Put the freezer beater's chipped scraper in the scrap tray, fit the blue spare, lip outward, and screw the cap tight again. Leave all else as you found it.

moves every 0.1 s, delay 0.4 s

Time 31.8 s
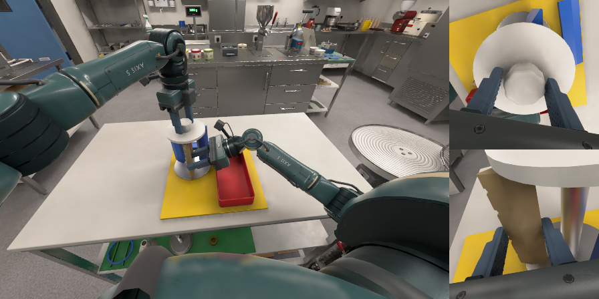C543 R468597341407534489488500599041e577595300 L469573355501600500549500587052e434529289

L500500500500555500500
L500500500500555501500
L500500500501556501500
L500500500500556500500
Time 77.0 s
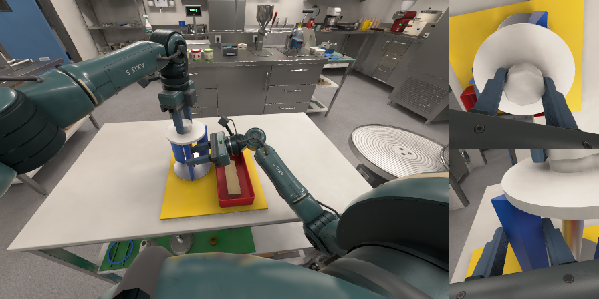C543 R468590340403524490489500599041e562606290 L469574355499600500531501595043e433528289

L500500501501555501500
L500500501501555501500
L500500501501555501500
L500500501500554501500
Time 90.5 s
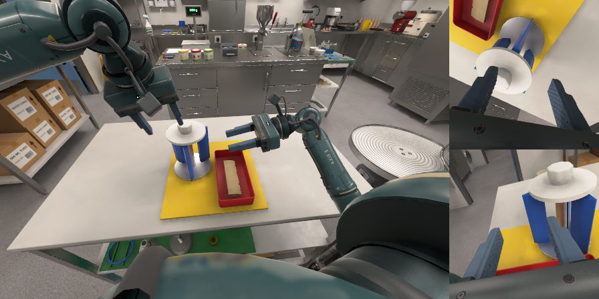C543 R500573338404525490490500599054e583600288 L465555330506595532406515471062e399520274

hold
hold
hold
hold
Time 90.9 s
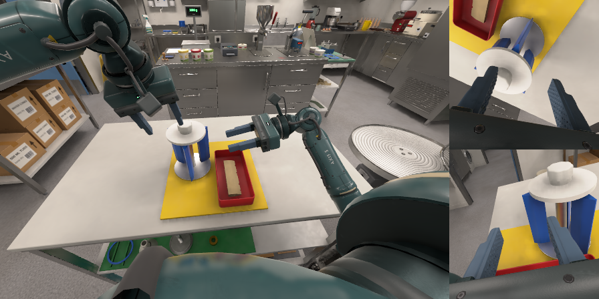C543 R500573338404525490490500599054e583600288 L465555330506595532406515471062e399520274

done
